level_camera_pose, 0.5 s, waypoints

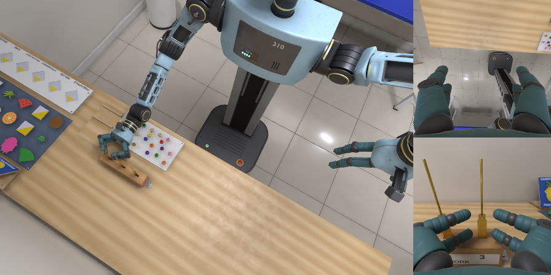R -326 990 308, -50 1 -87, -87 0 50, 30, tips 19 -23 109, 19 23 109, -19 23 109, -19 -23 109. L 387 550 149, 0 100 0, -89 0 46, 112, tips 19 66 131, 19 -66 131, -19 -66 131, -19 66 131. Base. Camera 1078, 6 93 37, 100 -6 0
R419747327450501413413500550030t500500500i500500500m500500500r500500500 L597638287500600500411500546112t500500500i500500500m500500500r500500500 B500500500

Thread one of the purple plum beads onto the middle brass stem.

R427746342452527416413500550030t500499500
